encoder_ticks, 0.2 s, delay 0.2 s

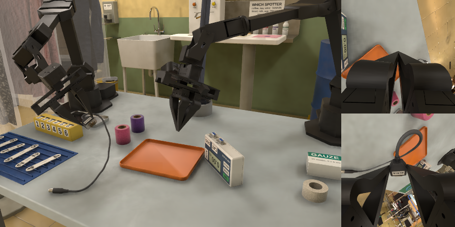R joints 22 21 86 40 71 -45, 447 -178 132, -15 59 -79, -78 43 46, 30. L joints 49 25 74 -15 58 -76, 456 73 145, 42 -16 -89, 66 -62 42, 0. Camera 1005 264 397, -87 -33 -36, -34 94 -3
2303,2293,3030,2497,2856,1534,30,2611,2337,2885,1882,2708,1180,0

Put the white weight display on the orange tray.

2303,2293,3031,2497,2856,1534,20,2610,2337,2888,1892,2719,1167,40
